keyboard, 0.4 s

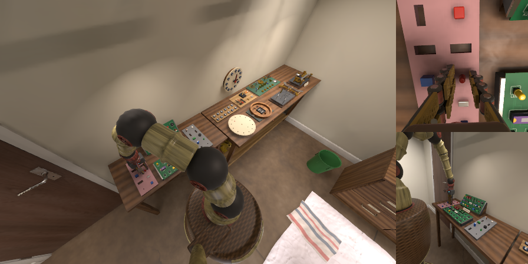R -382 921 344, 0 100 1, 78 0 62, 25. Base. Camera 958, 0 81 59, 100 -1 0

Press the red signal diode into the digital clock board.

> d1 f1 x25
